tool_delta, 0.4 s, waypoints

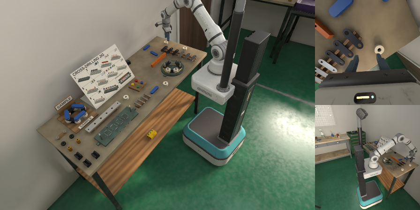R 2 1052 1742, 0 100 0, -29 0 96, 54. Base. Camera 1136, -6 75 66, 100 8 0

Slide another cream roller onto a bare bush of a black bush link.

R499547520499500501500 B500500500
